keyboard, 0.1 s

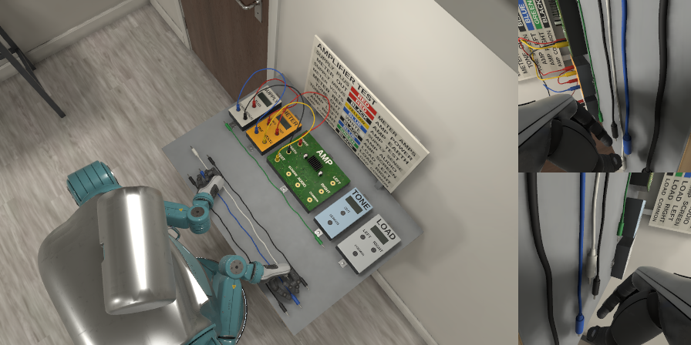R 102 1313 111, 51 53 -68, 80 0 60, 6, tips 15 32 124, 16 62 125, 6 43 74. L -190 1313 502, -50 53 68, -81 0 -59, 5, tips 15 -32 124, 16 -62 126, 6 -44 75. Base. Camera 1348, 0 93 36, 100 0 0

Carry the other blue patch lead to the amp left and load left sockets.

R> d1 f4 s2 L> f3 x1
